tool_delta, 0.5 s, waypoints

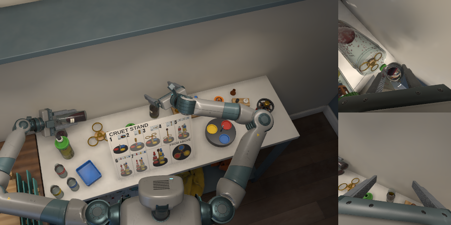R 8 1385 902, -48 58 66, 81 0 58, 128. L -418 1513 812, 76 44 48, -6 -69 72, 55. Base. Camera 1678, 4 87 49, 100 -4 0

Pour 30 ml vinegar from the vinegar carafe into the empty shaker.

R499500499 L501499501503504501490
